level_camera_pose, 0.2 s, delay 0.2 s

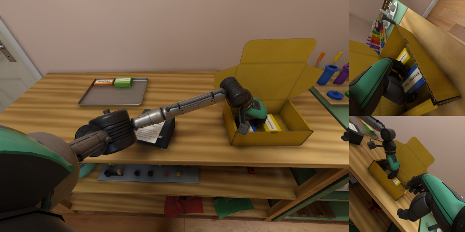R 390 309 183, -2 94 35, -28 -34 89, 55, tips 15 12 124, 21 82 125, 4 82 126, -13 82 122, -27 85 109. L 254 452 402, 0 94 34, -100 0 0, 51, tips 15 -12 125, 21 -78 125, 4 -78 126, -13 -71 121, -28 -90 109. Base. Head 27 41. Camera 1340, -3 71 70, 100 4 0
R597577296498594535472466589055t500500500i500500500m500500500r500500500l500500500 L563613351500594534400500500051t500500500i500500500m500500500r500500500l500500500 B500500500 E500500

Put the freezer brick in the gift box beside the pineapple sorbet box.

Ri500501500l499500499 L564614351500594534400500500037t500485499i500509499m500506499
